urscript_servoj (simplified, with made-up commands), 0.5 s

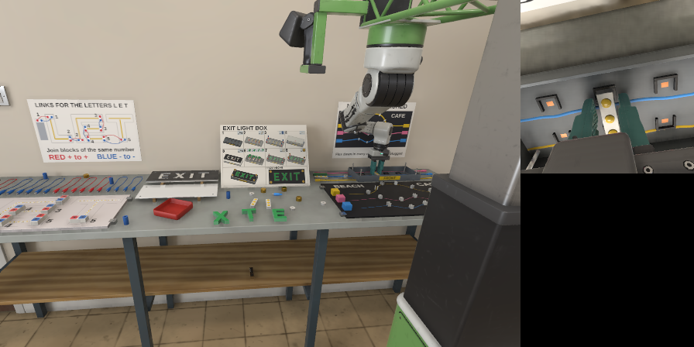R joints 6 64 80 42 -65 -78 -47, 852 -325 24, 0 1 -100, -1 -100 -1, 27. Torso joints 549. Base. Camera -453 454 537, 93 -12 -36, -12 -99 2
servoj([0.0968, 1.1194, 1.3882, 0.7333, -1.1321, -1.3600, -0.8257])
rq_move(181)
set_torso([0.549])
set_base([0.000, 0.000, 0.0000])

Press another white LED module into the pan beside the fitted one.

servoj([0.0713, 1.1315, 1.3856, 0.7899, -1.1303, -1.3858, -0.8492])
rq_move(174)
